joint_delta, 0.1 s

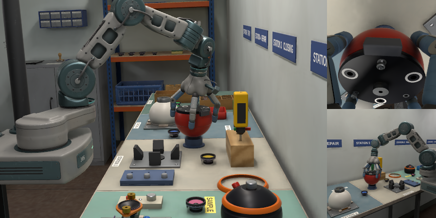R joints -67 47 33 90 -26 56 -133, 479 393 112, -12 22 -97, -99 6 14, 129, tips 0 -74 158, 75 0 158, 0 74 158, -73 0 158. Torso joints 579. Base. Camera 508 -1192 467, -8 98 -20, 100 8 -4

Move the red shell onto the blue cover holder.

R500501500502501498497485t500510501i483503501m501482501r517503501 B500500500
